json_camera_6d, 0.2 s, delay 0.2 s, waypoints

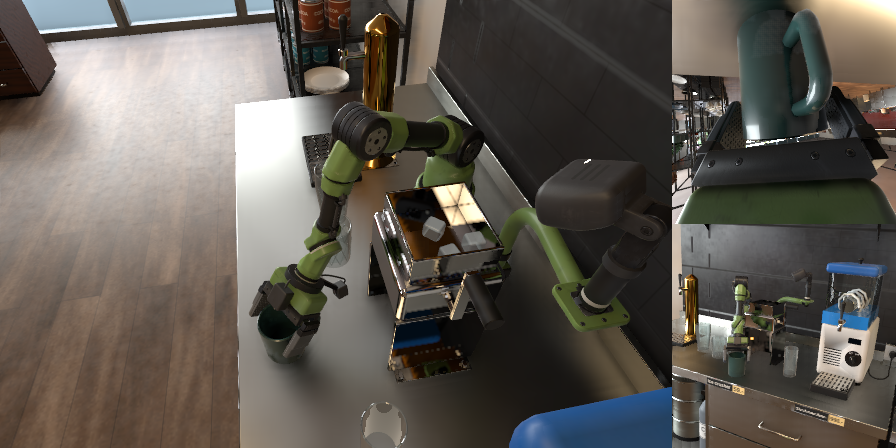R -105 185 718, -47 84 27, 66 54 -52, 94. Camera 721, -2 -68 -73
{"arm": {"position": [-0.105, 0.185, 0.718], "rotation": [0.583, 0.072, 0.809, 0.661, 0.537, -0.524], "gripper": 0.094}}

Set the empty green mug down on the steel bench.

{"arm": {"position": [-0.106, 0.164, 0.696], "rotation": [0.586, 0.071, 0.807, 0.661, 0.535, -0.527], "gripper": 0.094}}
